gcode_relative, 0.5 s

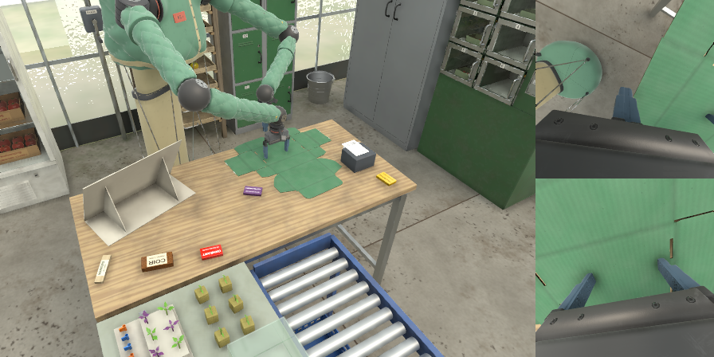R 671 -44 16, -1 -1 -100, -47 -88 2, 110. L 526 99 29, 0 0 -100, 93 -36 0, 0. Base. Camera 1424 -1439 1135, -39 67 -63, 87 50 0

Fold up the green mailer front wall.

T1 G91 G1 X-3.3 Y-0.8 Z-10.8 A0.0 B0.0 C0.0 S110.0
T2 G91 G1 X0.5 Y0.3 Z-7.4 A0.0 B0.0 C0.0 S0.5
